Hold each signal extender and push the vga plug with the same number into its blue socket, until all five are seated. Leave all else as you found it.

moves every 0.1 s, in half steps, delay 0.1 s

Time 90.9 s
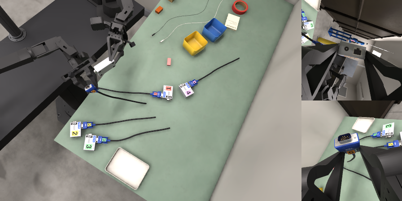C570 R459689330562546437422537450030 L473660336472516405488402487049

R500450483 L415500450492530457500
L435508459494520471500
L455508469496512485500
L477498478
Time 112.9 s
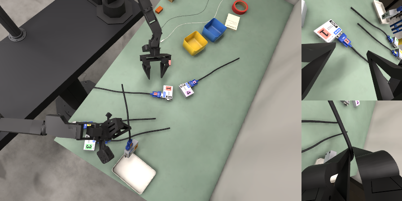C570 R496701292578561513555422531006 L522726357502568427408472472066

hold
hold
hold
hold
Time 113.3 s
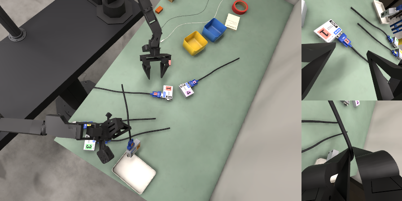C570 R496701292578561513555422531006 L522726357502568427408472472066

hold
hold
hold
hold
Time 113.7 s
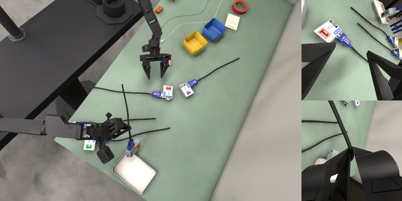C570 R496701292578561513555422531006 L522726357502568427408472471066

R498440503498500489500
R495450506499500492500
R492452511499502494500
R487446520501504496500
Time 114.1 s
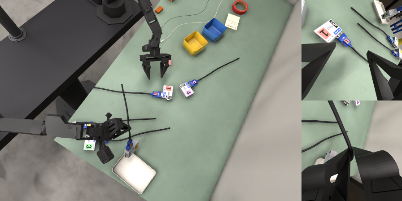C570 R495702292578561513555423531006 L522726357502568427408472471066

R481438533501506498500
R474430545502508501500
R463426557502512504500
R454428565502516507500
